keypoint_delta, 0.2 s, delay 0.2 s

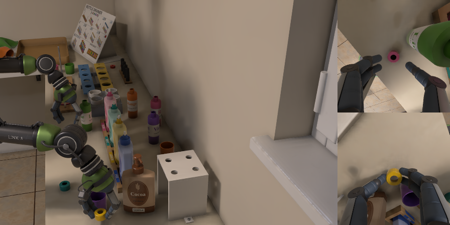R -190 765 881, -2 100 0, -96 -2 29, 25, tips 0 -22 145, 12 20 147, -12 20 147. L -398 749 1405, -2 100 1, 95 2 -32, 51, tips 0 35 145, 12 -34 146, -12 -33 146. Base. Camera 812, 0 45 89, 100 0 0

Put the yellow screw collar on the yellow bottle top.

R470422568487501510512501491t500510497i500493498m500492497 L500500500504500499495500502t500500500i500500500m500500500 B500500500
